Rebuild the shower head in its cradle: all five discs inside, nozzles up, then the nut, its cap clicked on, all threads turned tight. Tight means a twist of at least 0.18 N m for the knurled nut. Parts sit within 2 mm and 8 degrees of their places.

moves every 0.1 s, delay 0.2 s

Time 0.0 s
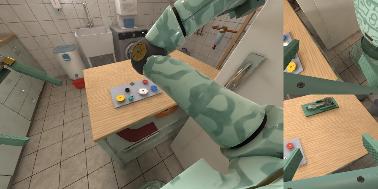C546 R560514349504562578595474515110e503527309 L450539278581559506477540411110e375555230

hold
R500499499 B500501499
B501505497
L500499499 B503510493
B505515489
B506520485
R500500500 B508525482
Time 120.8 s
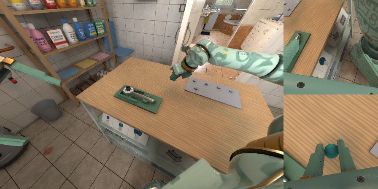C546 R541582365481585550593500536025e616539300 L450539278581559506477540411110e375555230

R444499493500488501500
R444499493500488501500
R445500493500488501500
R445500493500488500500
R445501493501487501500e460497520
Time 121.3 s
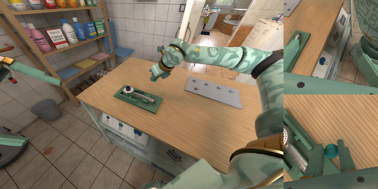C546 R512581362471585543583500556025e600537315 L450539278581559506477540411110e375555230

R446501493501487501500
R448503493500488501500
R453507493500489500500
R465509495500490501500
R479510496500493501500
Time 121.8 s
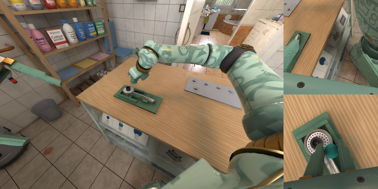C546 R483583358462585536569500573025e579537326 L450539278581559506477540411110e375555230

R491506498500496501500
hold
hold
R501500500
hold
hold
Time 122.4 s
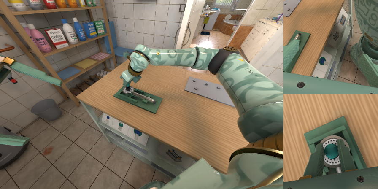C546 R475587357458585532562501579025e571539328 L450539278581559506477540411110e375555230

R501499500
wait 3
R501502498
R501505497
R500507497
R500507499
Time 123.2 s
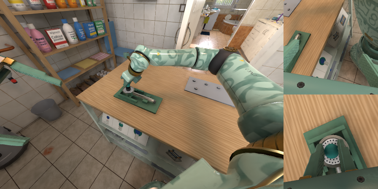C546 R476588356458585532562501579025e571539328 L450539278581559506477540411110e375555230

R500507499
R501507500
R500505500
R501506500500500499500
hold
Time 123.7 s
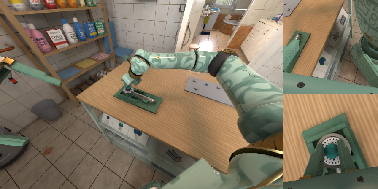C546 R475590356458585532562501579025e571541328 L450539278581559506477540411110e375555230

hold
R500501500
R500497500
R500496500
hold
hold
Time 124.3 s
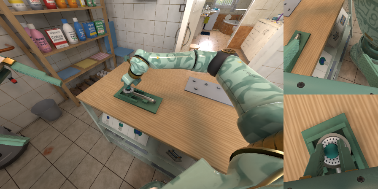C546 R475590356459585532562500579025e571541328 L450539278581559506477540411110e375555230

R501498499
hold
R501500499
R500502499500500500517
hold
hold
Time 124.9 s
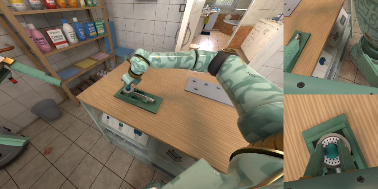C546 R475590356459585532562500579025e571541328 L450539278581559506477540411110e375555230

hold
R501498500
R501491500
R500481499
R500470498
R500460498500500500538
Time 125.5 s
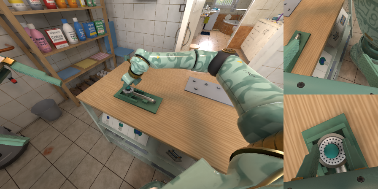C546 R475589356458585532562500579042e571541328 L450539278581559506477540411110e375555230

R502455496
R505454493
R511463486
R515476479
R515488480
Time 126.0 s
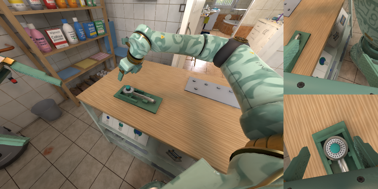C546 R477569355459585533562500579080e572531327 L450539278581559506477540411110e375555230

R512496484
R507500490
hold
hold
hold
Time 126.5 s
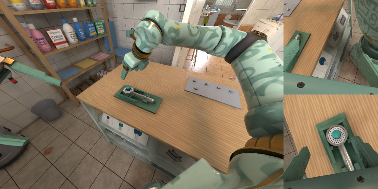C546 R483563346459585533562500579080e578528325 L450539278581559506477540411110e375555230

hold
hold
hold
R500500500500500501500
hold
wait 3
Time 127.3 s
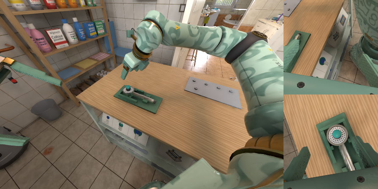C546 R483563346458585533562500579080e578528325 L450539278581559506477540411110e375555230

hold
hold
hold
hold
hold
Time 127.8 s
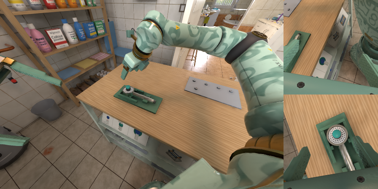C546 R483563346458585533562500579080e578528325 L450539278581559506477540411110e375555230

done
